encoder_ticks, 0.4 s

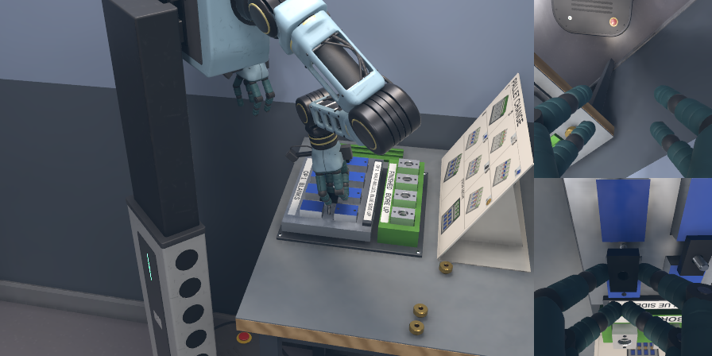R joints 19 63 -86 134 13 -81 38, 216 -225 56, 16 -16 -97, 71 71 0, 19, tips 19 -17 131, 19 18 131, -19 5 127, -19 -8 127. L joints -15 43 -33 136 24 -97 -35, 242 181 104, 0 0 -100, -8 100 0, 52, tips 19 34 131, 19 -34 131, -19 -34 131, -19 34 131. Torso joints 938. Base. Camera -548 -1219 922, 42 72 -55, 85 -52 -3
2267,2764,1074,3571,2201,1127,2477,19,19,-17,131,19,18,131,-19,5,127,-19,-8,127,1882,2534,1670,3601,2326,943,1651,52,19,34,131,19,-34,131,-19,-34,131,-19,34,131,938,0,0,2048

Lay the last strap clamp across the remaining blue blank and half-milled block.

2256,2746,1067,3518,2188,1171,2472,4,19,-7,128,19,3,125,-19,3,126,-19,-5,126,1882,2534,1670,3601,2326,943,1651,52,19,34,131,19,-34,131,-19,-34,131,-19,34,131,938,0,0,2048
